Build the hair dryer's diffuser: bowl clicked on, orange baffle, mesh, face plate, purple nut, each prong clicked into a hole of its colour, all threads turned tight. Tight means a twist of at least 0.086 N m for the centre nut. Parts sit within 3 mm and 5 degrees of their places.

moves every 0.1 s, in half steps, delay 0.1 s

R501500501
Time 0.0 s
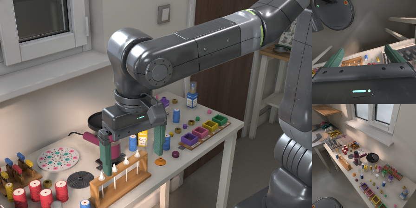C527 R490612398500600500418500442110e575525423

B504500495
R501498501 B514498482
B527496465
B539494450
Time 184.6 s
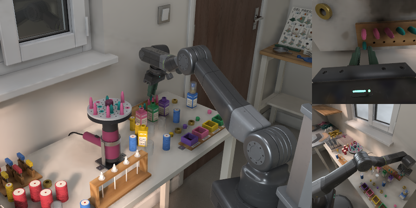C527 R498700654484598512438500422020e537617562

R502518496
hold
R501502498
hold
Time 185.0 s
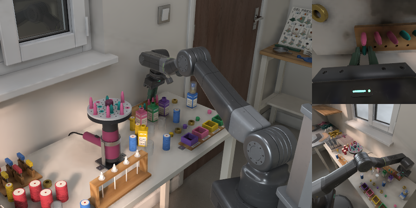C527 R498703654484598513438500422020e537618563

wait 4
R501498498
hold
hold
R502498496500500500480
hold
hold
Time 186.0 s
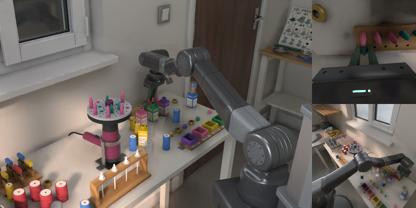C527 R497704654484598513438500422020e537618563

hold
hold
hold
R503496499
R503478499
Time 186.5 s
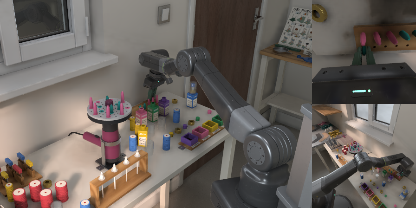C527 R497704654484598513438500422011e537618563

R501454498
R490438472500498500500
R476432440500496500500
R467434419500494500500
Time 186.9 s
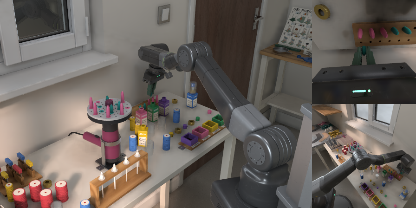C527 R496694650484598513438500421011e537612560

R464440411500490500500
R463448408500488500500
R462450405500488500500
R463452404498486499500
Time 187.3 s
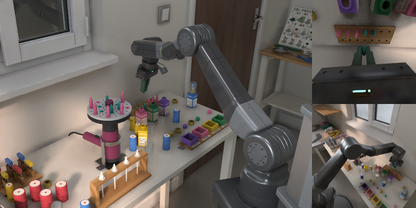C527 R487682631483598512444500417011e536593547

R461452403498484499500
R461452403500484500500
R463452404500484500500
R463452404497482501500
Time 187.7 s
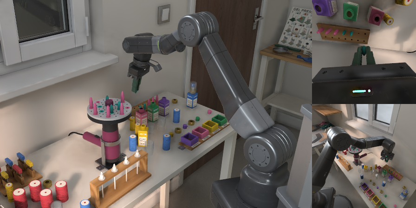C527 R479672610482598510454501411011e535579533

R462454405497482501500
R463454404500482500500
R463454404500482500500
R463454404500482500500
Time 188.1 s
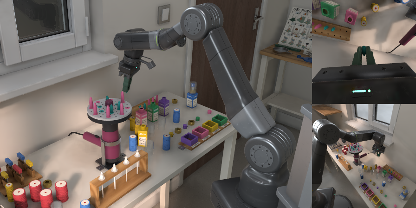C527 R470662589480598507467500406011e536570520

R463454404500482500500
R463454404500482500500
R464456402497482501500
R465458400497484501500
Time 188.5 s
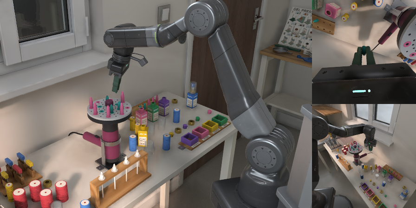C527 R461652568480598505480501402011e537563507

R465462400500484500500
R468468397500486500500
R473476395500488500500
R484486402499490502500
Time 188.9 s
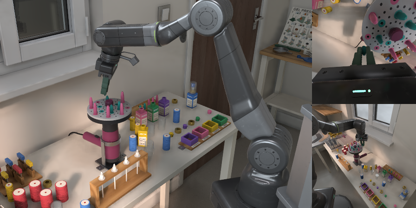C527 R454645546479598502491501400011e539559497

R491498414497492501500
R498508445
R501516478500498500500
R503520499
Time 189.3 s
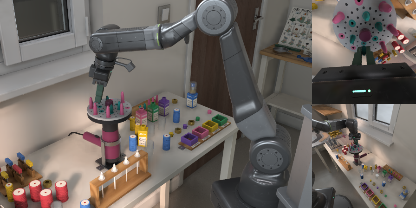C527 R452645531479598501495500400011e541557489

R502518501
R502510501
hold
hold
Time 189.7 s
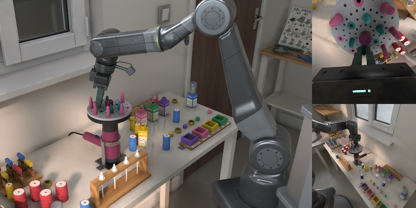C527 R452648531479598501496500400011e540557489

hold
R503516497
R507528499
R507528499
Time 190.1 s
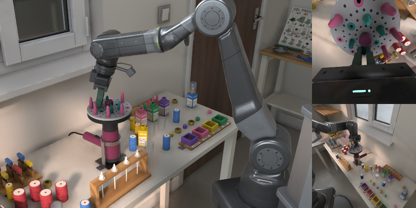C527 R452649531478598502496501400011e540557489

R505524498
R503510497
R503498499
R503494499
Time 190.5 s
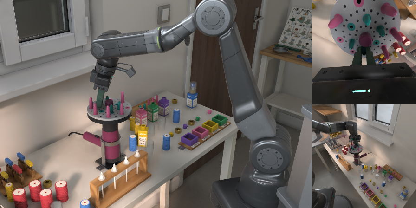C527 R452649531479598501496500400011e540557489

hold
hold
R503498499
hold
hold
hold
R503498499500500500510
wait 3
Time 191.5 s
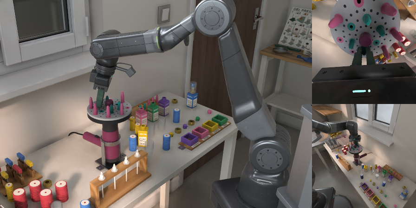C527 R452649531479598501496500400011e540557489

hold
hold
R503488499
R503466499
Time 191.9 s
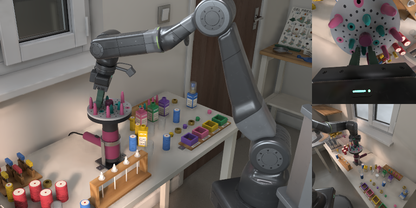C527 R452649531479598501496500400021e540557489

R505450504
R513454516500498500500
R522472535
R529490558499496497500
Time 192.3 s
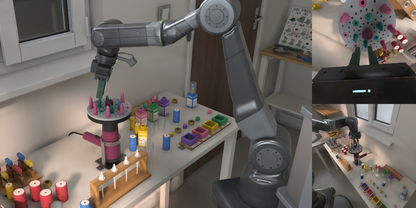C527 R454640534479598501497500400021e543556489

R533506575
R534522589501496498500
R536534594502494496500
R535542596502494496500
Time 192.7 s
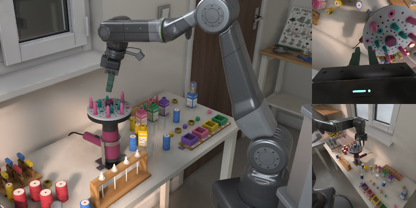C527 R460643551481598500500500400021e543557496

R533546595501494498500
R534548593501494498500
R535552591502494496500
R533554590502494496500
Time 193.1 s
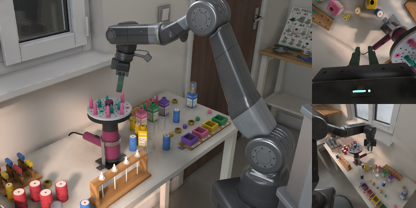C527 R467653572483599499505500400021e539563508

R531556590502494496500
R531556590501494498500
R530556587501494498500
R531558585502494496500
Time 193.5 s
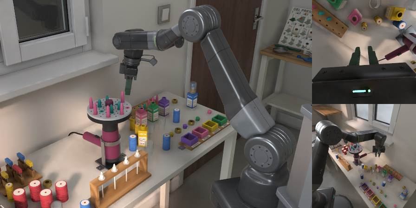C527 R474666592486599498509500400021e535572522

R531560585502494496500
R530560582501496498500
R528560577501496498500
R526562572501496498500
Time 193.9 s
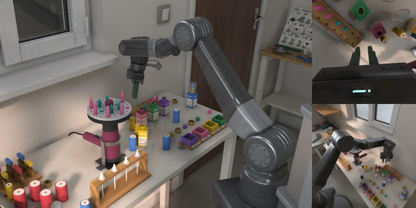C527 R480680610488599498513499401021e532584536

R523562562503496499500
R521560553503496499500
R515558537
R508556517
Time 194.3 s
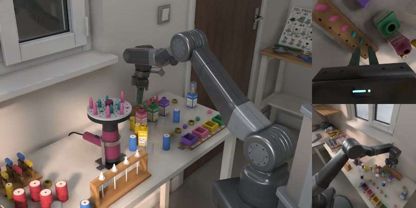C527 R484694623490599498516500401021e530598547

R504548502
R503532499
R503520499500500500500
hold
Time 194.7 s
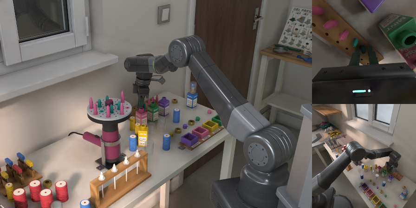C527 R485703625490599498517500401021e529604550

hold
hold
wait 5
R503498499500500500479
hold
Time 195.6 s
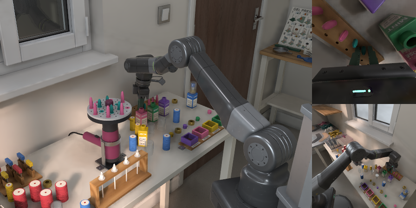C527 R485704625490599498517500401021e529605551

hold
hold
R503490499
R503470499
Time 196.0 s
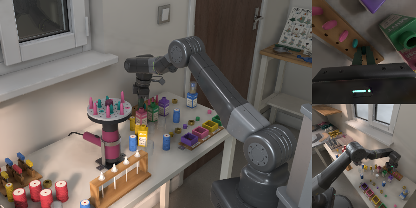C527 R485704625490599498517500401011e529605551

R499446493
R496430474500498500500
R491424455500496500500
R486418442500496500500
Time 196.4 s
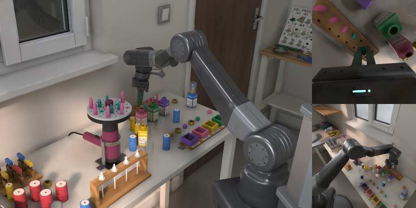C527 R484692621490599498517500402011e530599547

R483416432500496500500
R483418423500494500500
R485422419500494500500
R484428415498494499500
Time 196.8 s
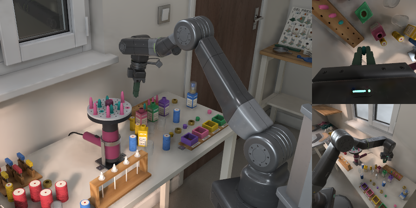C527 R480674606490599498521501402011e532584535

R483432412498494499500
R480436411500494500500
R479438408500494500500
R477440407
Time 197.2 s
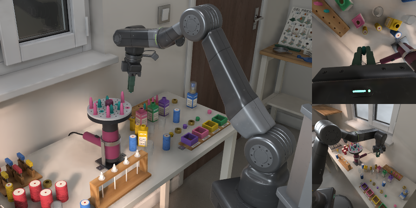C527 R475660587490599498525501403011e535571521

R477442407497496501500
R476444405497494501500
R474446404500494500500
R472450403500494500500
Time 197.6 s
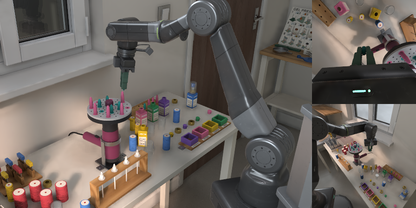C527 R470648566490599497529500404011e539563508

R473454401500494500500
R474460399500494500500
R470470398500494500500
R466486396497494501500
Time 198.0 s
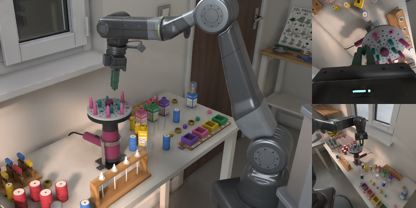C527 R463639545490600497533501406011e542557496

R466500401497496501500
R470518413499496502500
R478532434
R489540465
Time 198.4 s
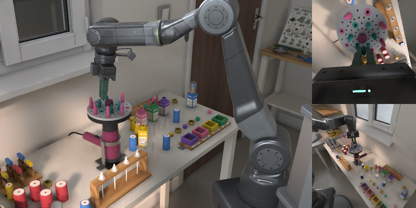C527 R456641525490599497536500407011e542556488

R499540491
R504530502
R504516502
R502506501
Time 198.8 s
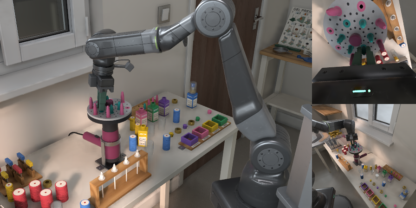C527 R455648522490599496536500407011e540557487

hold
hold
hold
R504514502
R505528504
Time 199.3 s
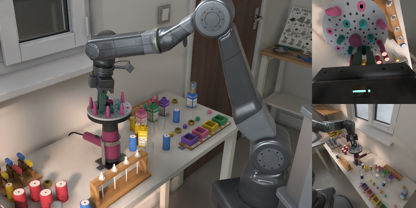C527 R455649522490599496536500407011e539557487

R506528502
R504526502
R502512501
R503498499
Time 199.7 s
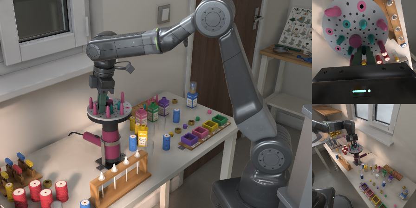C527 R455649522489599496536501407011e539557487

R503496499
R503494499
R503494499500500500500
hold
R503498499
hold
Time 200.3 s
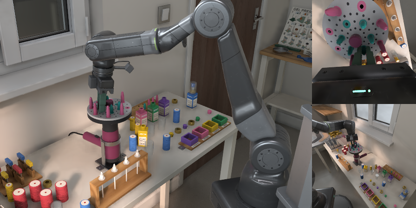C527 R455649522490599496536500407011e539557487

hold
hold
R503498499500500500510
R503498499500500500509
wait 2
R503496499
R503478499
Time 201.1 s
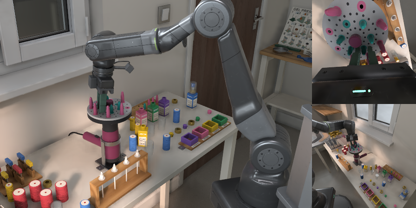C527 R455649522490599496536500407020e539557487

R502454501
R510450513
R520462528
R527482549501498498500
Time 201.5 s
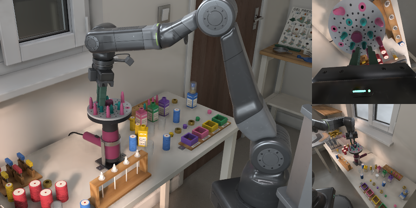C527 R456642523490599496536500407020e541556487

R530500567
R533516581
R535524591501498498500
R535532596
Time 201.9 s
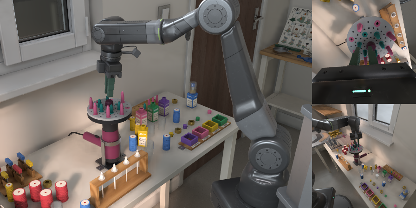C527 R462641537491600496537500407020e543556492

R534536597501498498500
R537540596502498496500
R537540596
R535542596503498497500
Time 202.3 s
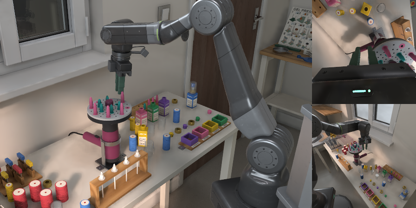C527 R469649558493600496539499408020e539561503

R535544596
R535544596
R536546594503500499500
R534548593503498497500
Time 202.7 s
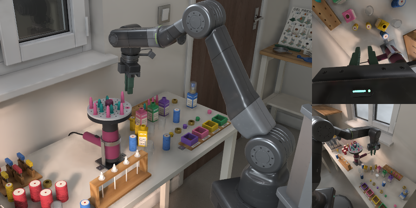C527 R476659580495600497540500408020e536568516

R531548594502498496500
R530550593502498496500
R528552592
R525554589503498499500
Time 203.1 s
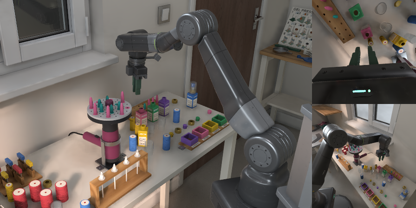C527 R483670601497600498541499409020e533578530

R524558586503498499500
R521560579503498497500
R521562572
R518562560
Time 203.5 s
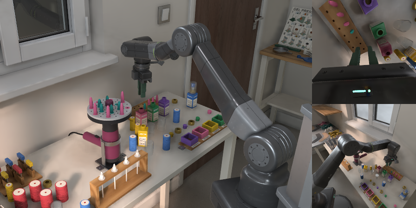C527 R488683620499600499542500409020e531593544

R516562548501500498500
R510558528
R505554509
R503540499
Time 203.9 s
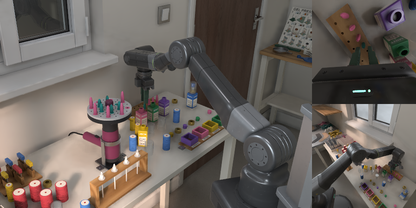C527 R490697630500600499543499410020e529607552

R501526498
R501514498
hold
hold
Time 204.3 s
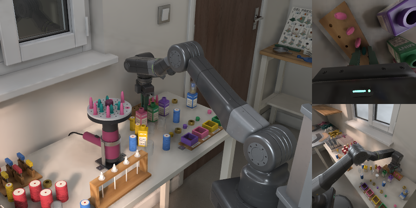C527 R490704630500600500543500410020e528610553

R503496499502498501480
hold
R503498499500500500500
hold
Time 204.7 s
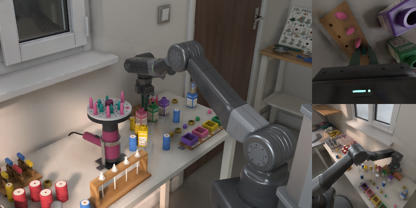C527 R490704630500600500543500410020e528610553

hold
hold
R502496496
R501478498
R502452496
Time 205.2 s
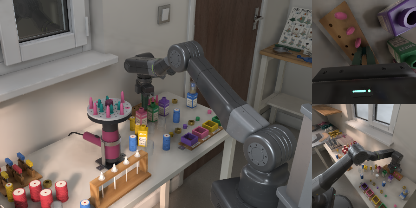C527 R490704630500600500543500410011e528610553

R499426478
R496412455
R490406437
R489410430
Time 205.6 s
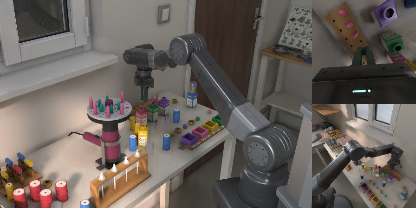C527 R490690626500600500543500410011e530599548

R485418424
R482424420
R478432414
R474440408
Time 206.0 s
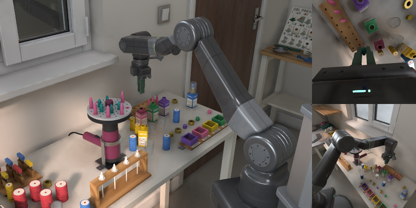C527 R486672610500600501543500410011e532583535

R469448404
R465452404
R463458404
R461460403
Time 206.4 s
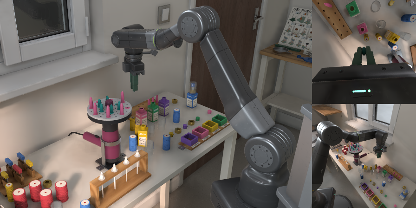C527 R479660590500600501543500410011e534572521

R461462403
R462464401
R465466398
R468466397
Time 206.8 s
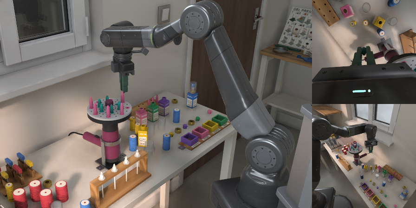C527 R470653568500600500543500410011e535565508

R477470397
R488472397
R506478411
R524488428
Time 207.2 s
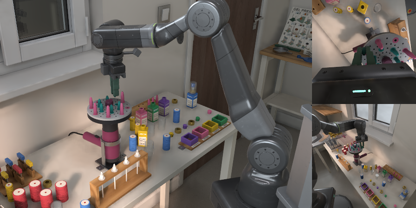C527 R464646546500600501543500410011e538560496

R523502457
R511514485
R503520499
R502520501
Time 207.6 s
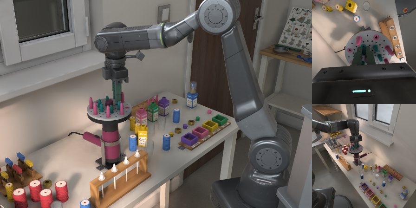C527 R468646536500600500543500410011e543556491

R503510499
hold
hold
R499516497
